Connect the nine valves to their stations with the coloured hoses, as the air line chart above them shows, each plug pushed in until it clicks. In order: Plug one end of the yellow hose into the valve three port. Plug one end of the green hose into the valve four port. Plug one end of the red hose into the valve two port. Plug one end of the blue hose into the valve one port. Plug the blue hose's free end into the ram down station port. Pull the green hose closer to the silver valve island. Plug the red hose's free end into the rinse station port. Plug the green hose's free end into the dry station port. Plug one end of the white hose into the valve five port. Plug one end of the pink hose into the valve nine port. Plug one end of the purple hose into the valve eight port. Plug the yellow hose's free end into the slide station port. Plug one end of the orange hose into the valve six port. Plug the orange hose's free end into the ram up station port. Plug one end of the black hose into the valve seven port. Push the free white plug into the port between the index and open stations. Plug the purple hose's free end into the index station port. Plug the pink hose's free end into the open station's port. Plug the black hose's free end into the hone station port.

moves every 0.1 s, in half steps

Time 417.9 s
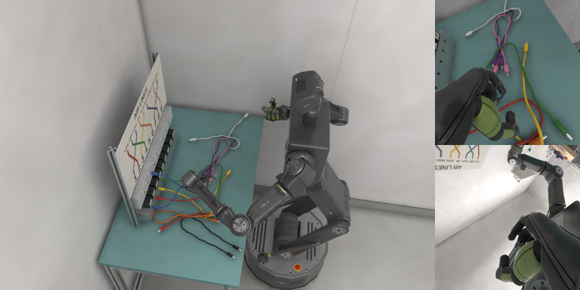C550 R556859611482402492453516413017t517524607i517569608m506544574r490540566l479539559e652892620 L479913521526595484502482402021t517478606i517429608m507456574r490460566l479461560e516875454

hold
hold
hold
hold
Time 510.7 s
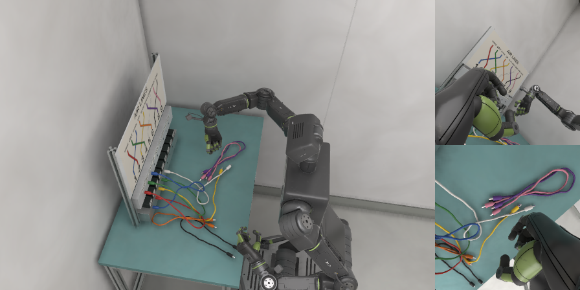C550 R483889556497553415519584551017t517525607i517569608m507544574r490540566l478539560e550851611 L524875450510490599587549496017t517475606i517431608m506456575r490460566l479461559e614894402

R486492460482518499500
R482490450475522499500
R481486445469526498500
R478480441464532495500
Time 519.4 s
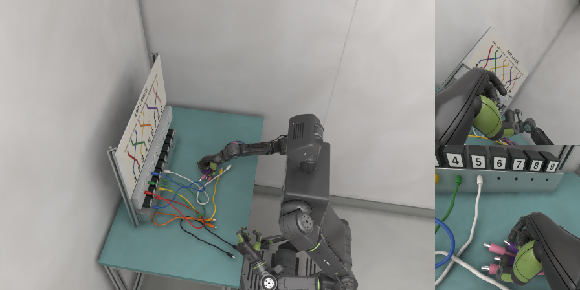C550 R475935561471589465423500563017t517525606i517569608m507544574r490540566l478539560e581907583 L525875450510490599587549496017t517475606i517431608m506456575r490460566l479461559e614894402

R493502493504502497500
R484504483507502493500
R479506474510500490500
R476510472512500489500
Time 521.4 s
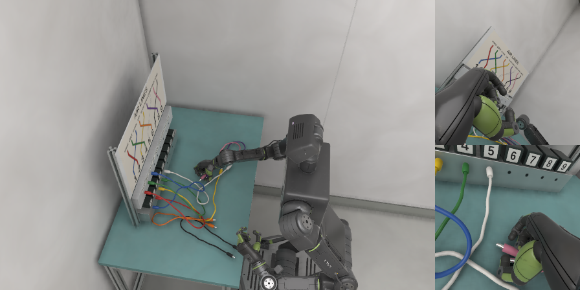C550 R472939556479594475424500564016t516525607i517569608m507544574r490540567l479539560e572909577 L524875450510490599587549496017t517475606i517431608m506456575r490460566l479461559e614894402

R515504515493498505500
R512506512489498508500e532494520
R508508509487500509500t500499500
R503510504489502508500
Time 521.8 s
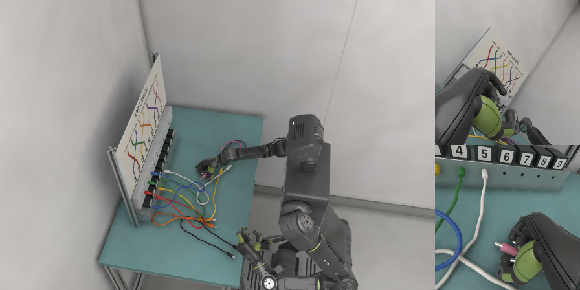C550 R473938558474592469423500564016t516525607i517569608m507544574r490540566l479539560e577908581 L525875450510490599587549496017t517475606i517431608m506456575r490460566l479461559e614894402

R502512500493500503500
R502512500496500501500r500501501
hold
Rt501500499
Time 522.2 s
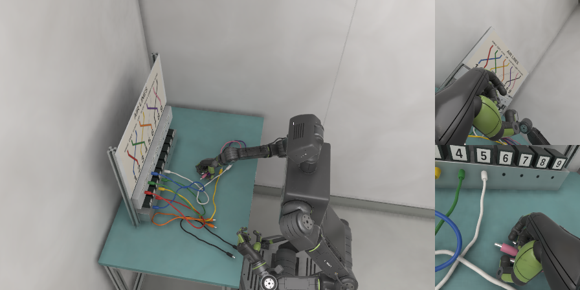C550 R473938558472591468423499564017t516524607i517569608m507544574r490540565l479539560e578908580 L525875450511490599587549496017t517475606i517431608m506456575r490460566l479461559e614894402

hold
hold
Rr500500502
hold
R505508503t500500501
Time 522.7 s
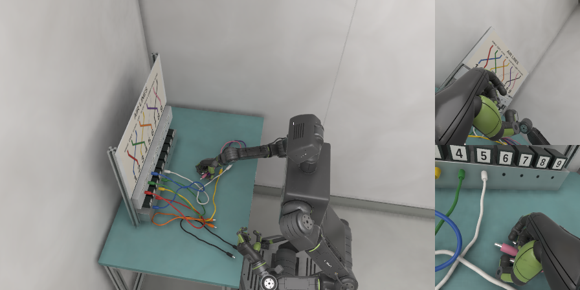C550 R473938558472591468423499564017t517525606i517569608m507544574r490540565l479539560e578908580 L525875450510490599587549496017t517475606i517431608m506456575r490460566l479461559e614894402

R507502505
R508502509
R508502511
R507502507
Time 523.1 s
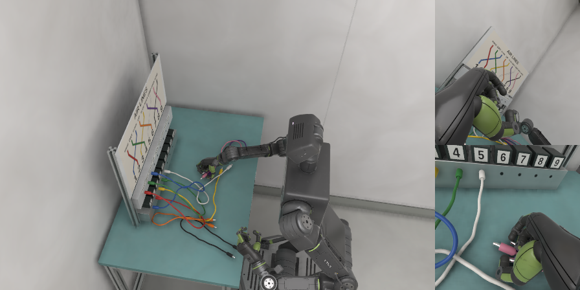C550 R474938559473590467423500564017t517524607i517569608m507544574r490540566l479539560e579908582 L524875450510490599587549496017t517475606i517431608m506456575r490460566l479461559e614894402

hold
hold
hold
hold
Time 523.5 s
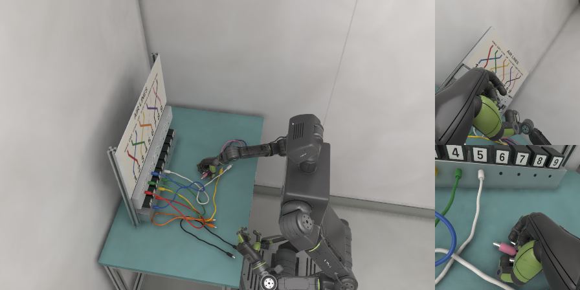C550 R475938559473590467423500564017t517524607i517569608m507544574r490540567l479539560e580908582 L525875450510490599587549496017t517475606i517431608m506456575r490460566l479461559e614894402

hold
Rr500499500
R498506498505500495500
R493510495510500490500
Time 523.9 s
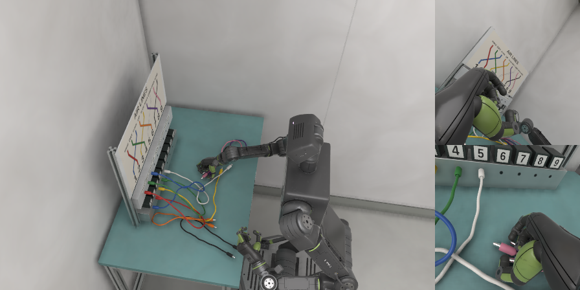C550 R475938559475592470423500564017t517524607i517569608m507544574r490540566l479539560e579908582 L525875450510490599587549496017t517475606i517431608m506456575r490460566l479461559e614894402

R492512491510500488500
R493512493510500490500
R497512494r500501501
R499510496
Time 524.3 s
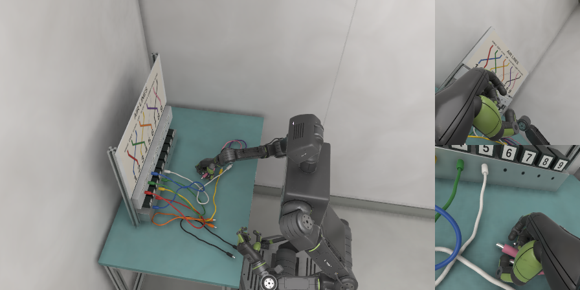C550 R473939559480595476423500564017t517524607i517569608m507544574r490540566l479539560e574908580 L525875450511490599587549496017t517475606i517431608m506456575r490460566l479461559e614894402

hold
Rt499501499
hold
Rt500505500i501495500r500500501
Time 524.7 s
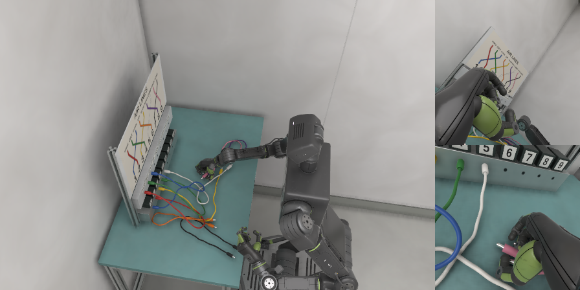C550 R473939559480595476423500564017t517525606i517569608m507544574r490540566l479539560e574908580 L525875450510490599587549496017t517475606i517431608m506456575r490460566l479461559e614894402

R500506498
R500504498i500495500
Ri500495500
R502502500t499502500i500495500
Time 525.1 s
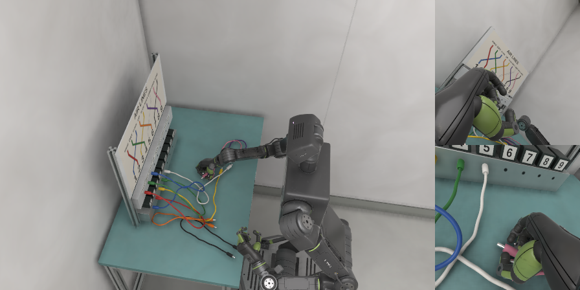C550 R473939559480595476423500564009t518529607i518563608m507544574r490540566l479539560e573908580 L525875450510490599587549496017t517475606i517431608m506456575r490460566l479461559e614894402

Rt500502500i501495500
Rt500503500i501495500
Rt500504500i501495500
Rt500499500i500499500
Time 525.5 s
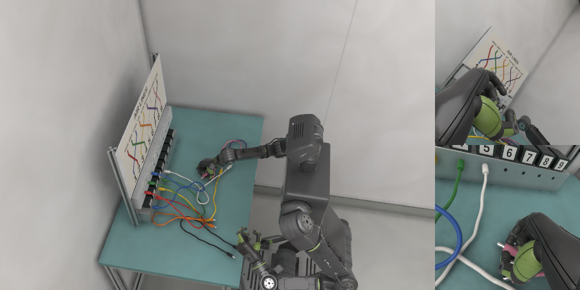C550 R474939559480595476423500564004t517532607i519558609m507544574r490540566l479539560e574908580 L525875450510490599587549496017t517475606i517431608m506456575r490460566l479461559e614894402

Rt501509495i502491494m500500499r500500499l500500499
Rt502519488i503483487m500500497r500500497l501500497
Rt504526483i505478482
Rt503524484i504478483m500500497r500500497l501501497
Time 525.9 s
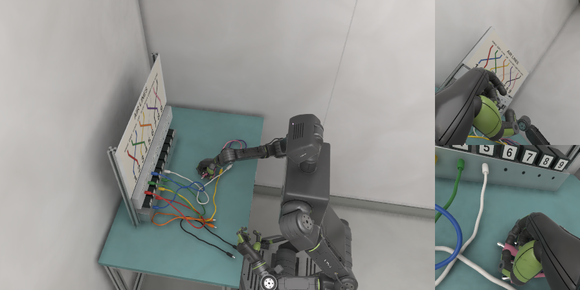C550 R474939559480595475423500564002t518534606i519557607m507544571r490540563l479539557e574908580 L525875450510490599587549496017t517475606i517431608m506456575r490460566l479461559e614894402

R500494500t504525484i505476482m500500497r500500497l501500497
R500486500t503525484m500500497
R498474500t503523485i505477483m500500497r500500497l500500498
R498464500t502519488i504480486m500500497r500500497l500500498
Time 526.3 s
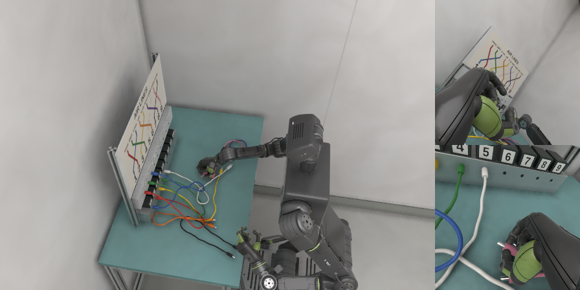C550 R474936559480595475423501564001t518534606i519557608m507544568r490540560l479539554e573908580 L524875450510490599587549496017t517475606i517431608m506456575r490460566l479461559e614894402

R500454500t502515491i504484489m500500497l500500498
R500452500t501511494i502487492m500500497r500501497l500501498
R500456500m500500497l500501498
R500464500i502487492
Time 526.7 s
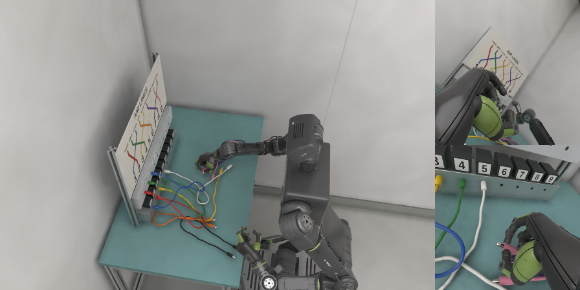C550 R474926559479595475423500564002t517534607i523557608m507544564r491541557l479540551e570906581 L524875450510490599587549496017t517475606i517431608m506456575r490460566l479461559e614894402

R500480500
Rm500501499r499502499l500501500
hold
hold
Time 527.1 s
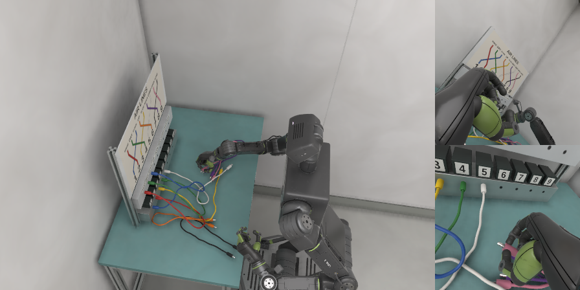C550 R474925558480595475423501564002t517534606i518557609m507545563r490542556l478541551e569906582 L524875450510490599587549496017t517475606i517431608m506456575r490460566l479461559e614894402

hold
hold
hold
hold
hold
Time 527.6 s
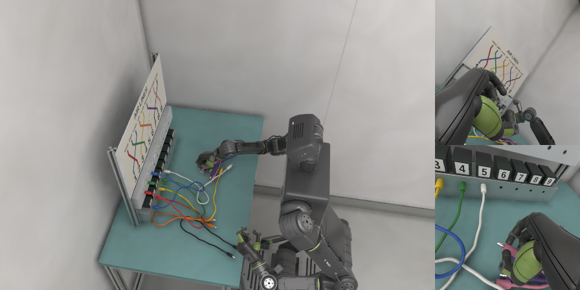C550 R474925559480595475423501564002t517534606i518557609m507545563r490542556l478541551e569906582 L524875450510490599587549496017t517475606i517431608m506456575r490460566l479461559e614894402

hold
hold
hold
hold
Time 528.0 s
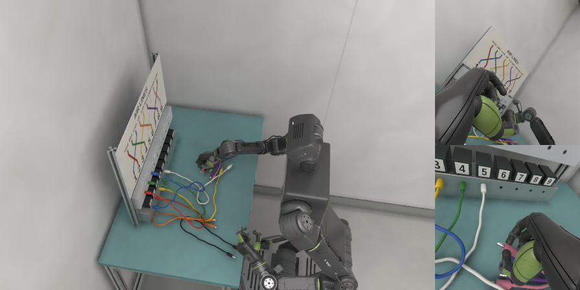C550 R474925559480595475423501564002t517534606i518557609m507545563r490542556l478541551e569906582 L524875450510490599587549496017t517475606i517431608m506456575r490460566l479461559e614894402

hold
hold
hold
hold
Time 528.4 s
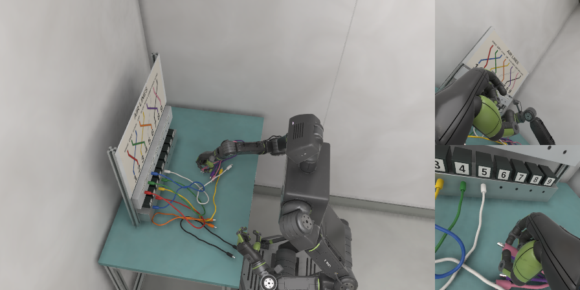C550 R474925559480595475423501564002t517534606i518557609m507545563r490542556l478541551e569906582 L524875450510490599587549496017t517475606i517431608m506456575r490460566l479461559e614894402

hold
hold
hold
hold
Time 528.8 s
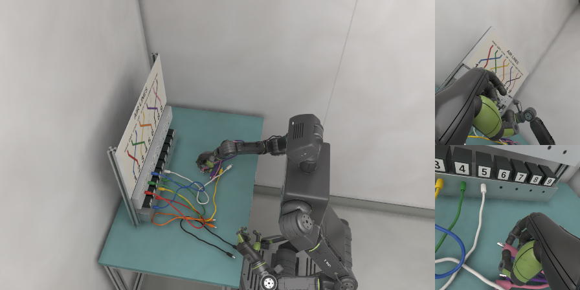C550 R474925559480595475423501564002t517534606i518557609m507545563r490542556l478541551e569906582 L524875450510490599587549496017t517475606i517431608m506456575r490460566l479461559e614894402

hold
hold
hold
hold
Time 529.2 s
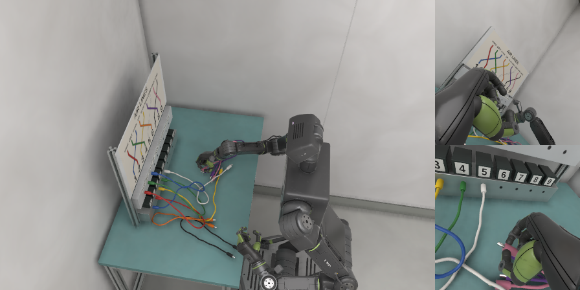C550 R474925559480595475423501564002t517534606i518557609m507545563r490542556l478541551e569906582 L524875450510490599587549496017t517475606i517431608m506456575r490460566l479461559e614894402

hold
R500498500
B500496500
B500486500
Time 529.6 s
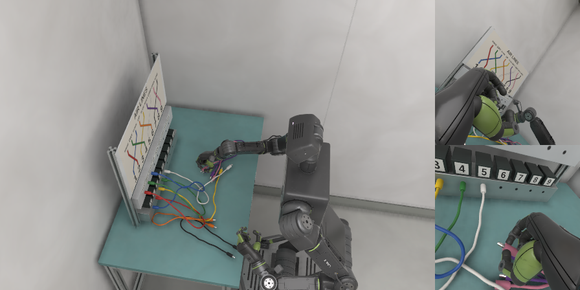C550 R474924559480595475423500564002t517534606i518557609m507545563r490542556l478541551e569906582 L525875451510490599587549496017t517475606i517431608m506456575r490460566l479461559e614894403

B500472501
Rt502511495i503487491 B500459501
B499451501
B499449500
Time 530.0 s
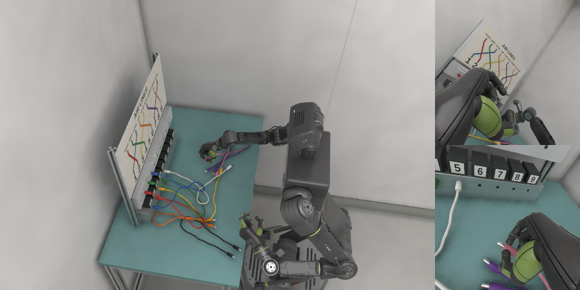C550 R477925578480595475423501564003t518533607i518557608m507545563r490542556l478541551e573906598 L528875470510490599587549496017t517475606i517431608m506456575r490460566l479461559e617894419

B500454501
B500463501
B500476500
hold
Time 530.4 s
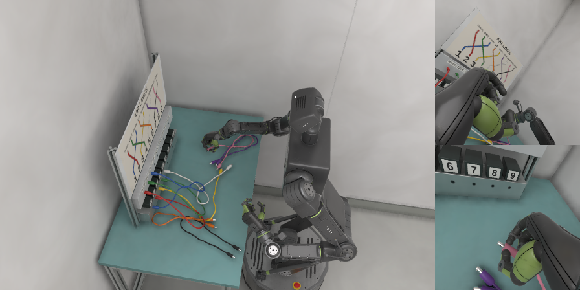C550 R480925592480595474423501564003t518533607i518557608m507545563r490542556l478541551e575906614 L531875484510490599587549496017t517475606i517431608m506456575r490460566l479461559e620894435

hold
hold
hold
hold
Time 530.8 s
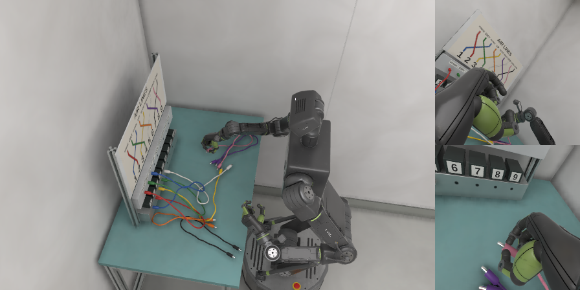C550 R480924590480595475423500564003t518533607i518557608m507545563r490542556l478541551e575906614 L531875482510490599587549496017t517475606i517431608m506456575r490460566l479461559e620894435

hold
hold
hold
hold
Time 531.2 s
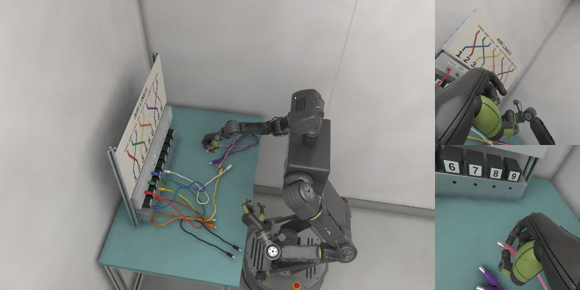C550 R480925591480595475423501564003t518533607i518557608m507545563r490542556l478541551e575906614 L531875483510490599587549496017t517475606i517431608m506456575r490460566l479461559e620894435

R489496496496504499500
R478494494489510496500
R470490490485516495500
R463490487484520493500
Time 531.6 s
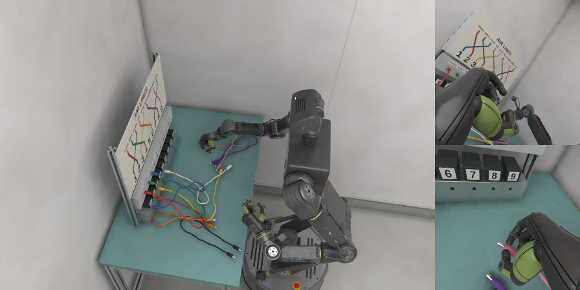C550 R475923589480593469429508570003t518533607i518557608m507545563r490542556l478541551e570907611 L531875483510490599587549496017t517475606i517431608m506456575r490460566l479461559e620894435

R452490485490526490500
R448492485497532486500
R452506485506538489500t501513493i503486490
R463522489511540494500t502515491i504484488
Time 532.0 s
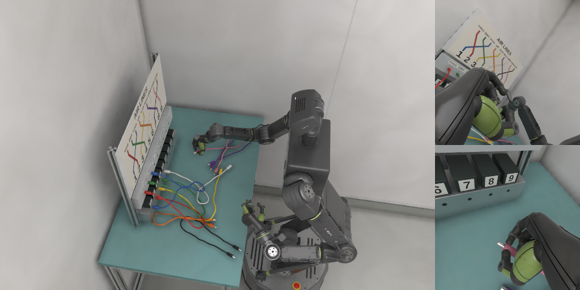C550 R464924586480594474450513586002t518534607i519557608m507545563r490542556l478541551e555905600 L531875482510490599587549496017t517475606i517431608m506456575r490460566l479461559e620894435

R480534494514538499500t502518490i504481486
R493540497515532503500t502520488i504479484
R501542496513524506500
R503540495509518506500t501516492i503483488m500501499r500501499l500501499
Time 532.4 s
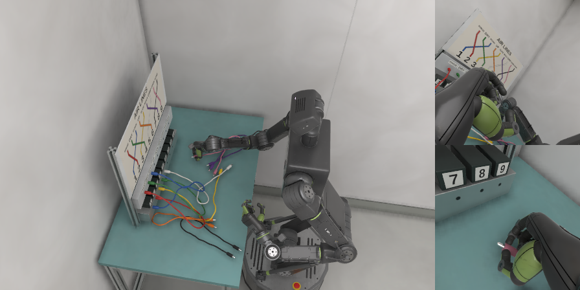C550 R462933585473596488470503595002t518534606i519557608m507545563r490542556l478541551e553906592 L531875482510490599587549496017t517475606i517431608m506456575r490460566l479461559e620894435

R502532498507512505500t501511494i502487491
R500524500505508503500
R502512500502504502500
R502504500e501500506
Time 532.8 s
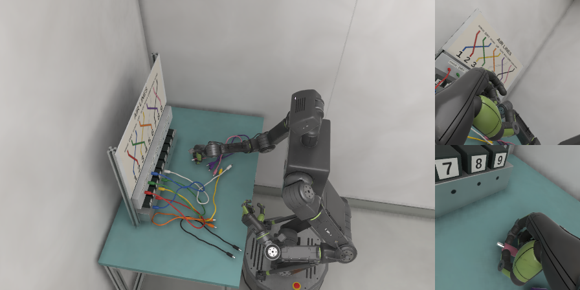C550 R462937585471595492475500597003t518534606i520557608m507546562r490543555l478542550e554908589 L531875482510490599587549496017t517475606i517431608m506456575r490460566l479461559e620894435

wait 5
R500498502
hold
hold
hold
Rt500506498i500493496
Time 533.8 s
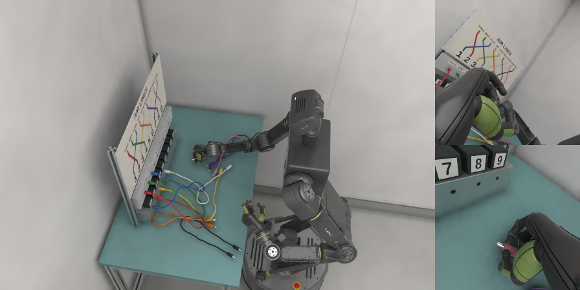C550 R462937585471595492475500597003t518534606i520557608m507546562r490543555l478542550e554908590 L531875482510490599587549496017t517475606i517431608m506456575r490460566l479461559e620894435

Rt501500500i500499500
Rt500498500i500502500
Rt500495501i500504500
Rt498489499i499512499m500499503r500499502l500499501
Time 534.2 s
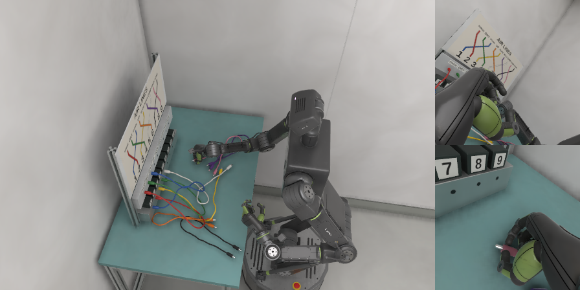C550 R462937585471595492475500597006t518531607i520559608m507546562r490543555l478542550e554908590 L531875482510490599587549496017t517475606i517431608m506456575r490460566l479461559e620894435

Rt499490500i498513499m500499506r500498506l501498505
Rt499494500m500497508r500499504l500498504
Rt500499500m500498508r500497504l501498506
Ri499501500m500500506r500499505l500500503
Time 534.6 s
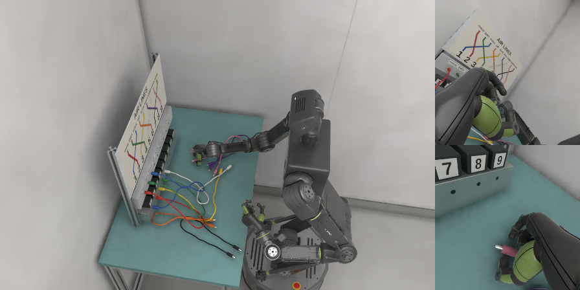C550 R462937585471595492475500597020t517522607i518571607m507543570r490541560l478540555e554908590 L531875482510490599587549496017t517475606i517431608m506456575r490460566l479461559e620894435

Rm500501504l500501503
Rl500500502
Rr500500502
R502494502
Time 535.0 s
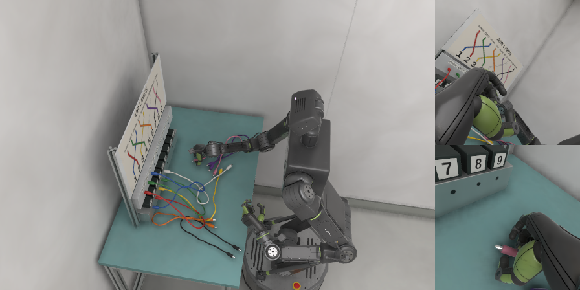C550 R462937585471595492475500597020t517523607i517572607m507544574r490540565l478540558e554908590 L531875482510490599587549496017t517475606i517431608m506456575r490460566l479461559e620894435

R502486502l501500501
R500476502l501500501
R500468500
R504460501498500500500
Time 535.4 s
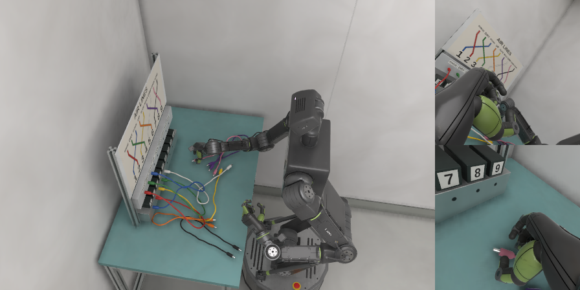C550 R463931585470595492475500597020t517523607i517572607m507544574r490540566l479540559e553907591 L531875482510490599587549496017t517475606i517431608m506456575r490460566l479461559e620894435

R511454504494500499500
R518454507489500498500
R524460508487500496500
R526466509485500497500
